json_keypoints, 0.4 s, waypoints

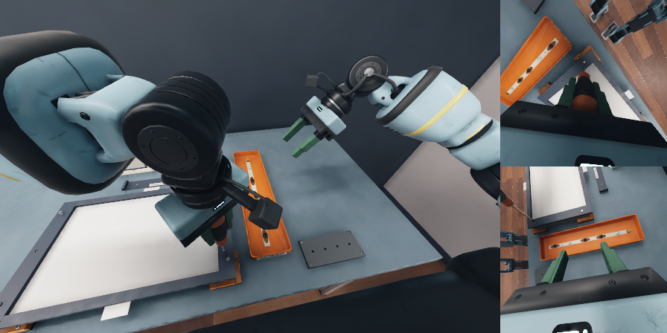R 521 -190 213, 1 65 -76, 100 0 1, 62. L 321 18 205, 1 1 -100, -59 81 0, 29. Base. Head -10 45. Camera 183 -15 489, 70 -13 -70, -18 -98 0
{"right": {"points": [520.7, -267.4, 304.8, 480.5, -189.8, 212.9, 562.1, -189.9, 213.5]}, "left": {"points": [319.7, 17.4, 324.9, 306.5, 37.9, 204.9, 335.3, -1.8, 205.0]}, "base": [0.0, 0.0, 0.000], "head": [-0.178, 0.780]}

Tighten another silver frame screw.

{"right": {"points": [520.9, -267.3, 305.3, 480.5, -189.8, 213.5, 562.1, -189.7, 214.0]}, "left": {"points": [316.2, 18.4, 324.4, 306.9, 18.7, 204.3, 327.2, 19.3, 204.5]}, "base": [-0.1, 0.1, 0.000]}
